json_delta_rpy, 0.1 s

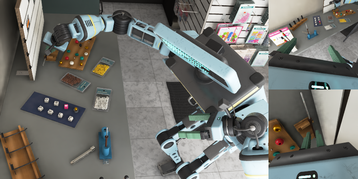R 642 -609 851, 22 -56 -80, 78 -39 48, 18. L 378 191 1072, 60 -62 -50, -79 -53 -30, 110. Base. Camera 870 590 1832, -38 -58 -72, -89 44 11

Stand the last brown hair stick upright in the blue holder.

{"right": {"position": {"x": 2.8, "y": -1.3, "z": -5.7}}}
